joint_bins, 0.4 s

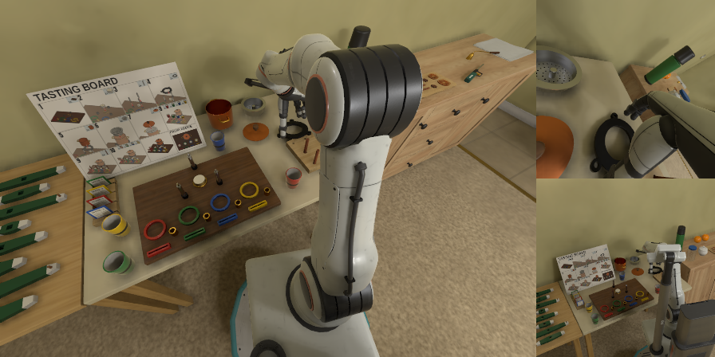R joints -3 18 101 -57 58 52, 660 -69 46, -14 -9 -99, 73 -68 -4, 130, tips 22 -9 177, 34 142 178, 9 143 178, -14 57 94, -30 55 84. Torso joints 358. Base. Camera 13 144 614, 57 -10 -82, -17 -99 0

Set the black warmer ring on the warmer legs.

130 130 135 127 117 138 244 128 128 128 128 128 128 128 128 128 128 128 128 128 128 128 128 128 128 128
